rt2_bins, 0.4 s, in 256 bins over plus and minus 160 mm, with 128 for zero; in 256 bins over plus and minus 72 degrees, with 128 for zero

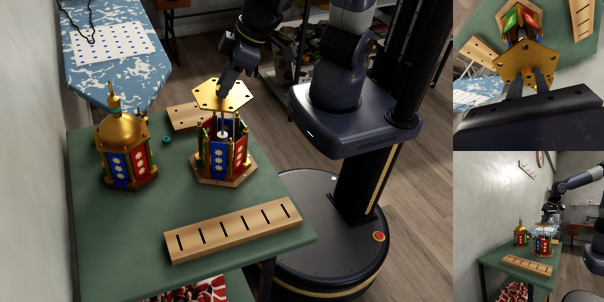R 444 114 234, 39 -12 -91, 31 95 0, 26. Base. Camera 671 752 683, -25 -68 -68, -94 34 0

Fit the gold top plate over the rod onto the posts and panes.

0 128 128 115 128 128 128 255 128 128 128
